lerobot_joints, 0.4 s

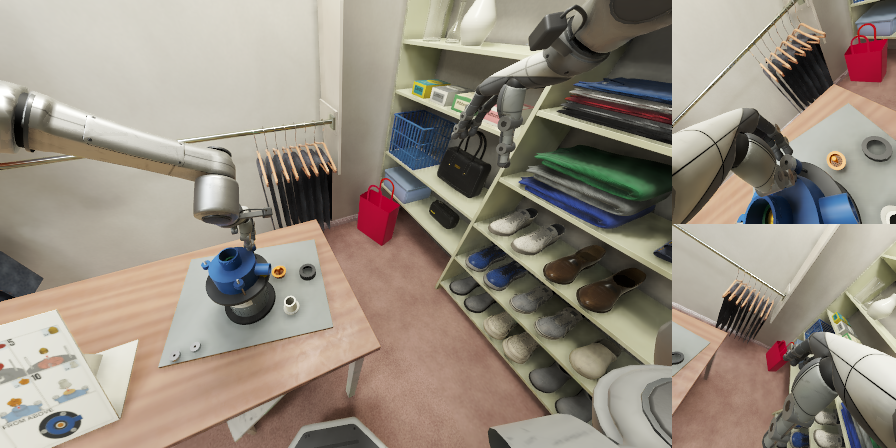R joints 64 84 -17 113 -94 100 -138, 499 -323 528, 0 0 -100, 100 0 0, 104, tips 9 -10 133, 25 112 135, 7 113 135, -11 113 131. L joints 109 54 -117 108 -113 54 -85, 599 175 231, -7 4 -100, -99 -15 6, 21, tips 16 -32 134, 26 -69 135, 7 -71 136, -11 -46 60. Torso joints 765. Base. Camera 138 -11 699, 73 -10 -68, -13 -99 0
{"right_j1.pos": 63.7, "right_j2.pos": 84.4, "right_j3.pos": -17.0, "right_j4.pos": 112.6, "right_j5.pos": -93.6, "right_j6.pos": 99.9, "right_j7.pos": -138.0, "right_grip.pos": 100, "right_thumb_x.pos": 8.8, "right_thumb_y.pos": -10.0, "right_thumb_z.pos": 133.1, "right_index_x.pos": 24.9, "right_index_y.pos": 112.2, "right_index_z.pos": 134.9, "right_middle_x.pos": 6.5, "right_middle_y.pos": 112.7, "right_middle_z.pos": 135.3, "right_ring_x.pos": -11.4, "right_ring_y.pos": 113.1, "right_ring_z.pos": 131.3, "left_j1.pos": 108.9, "left_j2.pos": 53.7, "left_j3.pos": -116.8, "left_j4.pos": 108.5, "left_j5.pos": -113.1, "left_j6.pos": 54.5, "left_j7.pos": -84.9, "left_grip.pos": 20, "left_thumb_x.pos": 15.6, "left_thumb_y.pos": -32.3, "left_thumb_z.pos": 134.1, "left_index_x.pos": 25.6, "left_index_y.pos": -68.7, "left_index_z.pos": 134.9, "left_middle_x.pos": 7.0, "left_middle_y.pos": -70.7, "left_middle_z.pos": 135.8, "left_ring_x.pos": -10.9, "left_ring_y.pos": -46.5, "left_ring_z.pos": 60.0, "t1.pos": 765.0, "forward.pos": 0.0, "left.pos": 0.0, "turn_left.pos": 0.0}

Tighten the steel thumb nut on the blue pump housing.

{"right_j1.pos": 64.0, "right_j2.pos": 84.3, "right_j3.pos": -17.1, "right_j4.pos": 112.5, "right_j5.pos": -93.6, "right_j6.pos": 100.1, "right_j7.pos": -138.0, "right_grip.pos": 100, "right_thumb_x.pos": 8.8, "right_thumb_y.pos": -9.9, "right_thumb_z.pos": 133.1, "right_index_x.pos": 24.9, "right_index_y.pos": 112.2, "right_index_z.pos": 134.9, "right_middle_x.pos": 6.5, "right_middle_y.pos": 112.7, "right_middle_z.pos": 135.4, "right_ring_x.pos": -11.4, "right_ring_y.pos": 113.1, "right_ring_z.pos": 131.4, "left_j1.pos": 107.8, "left_j2.pos": 40.9, "left_j3.pos": -115.5, "left_j4.pos": 95.6, "left_j5.pos": -96.0, "left_j6.pos": 81.6, "left_j7.pos": -49.3, "left_grip.pos": 28, "left_thumb_x.pos": 14.6, "left_thumb_y.pos": -28.8, "left_thumb_z.pos": 134.1, "left_index_x.pos": 25.6, "left_index_y.pos": -73.3, "left_index_z.pos": 134.9, "left_middle_x.pos": 7.0, "left_middle_y.pos": -74.7, "left_middle_z.pos": 135.8, "left_ring_x.pos": -10.9, "left_ring_y.pos": -44.4, "left_ring_z.pos": 65.0, "t1.pos": 763.7, "forward.pos": 0.0, "left.pos": 0.0, "turn_left.pos": 0.0}
